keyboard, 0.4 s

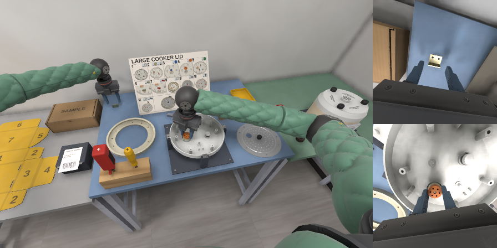R 4 604 479, 0 100 0, 89 0 -45, 32. L -420 643 754, 0 100 0, 97 0 25, 54. Base. Head -10 48. Camera 689, 0 75 67, 100 0 0

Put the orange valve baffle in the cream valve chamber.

R> a1 s1 z15
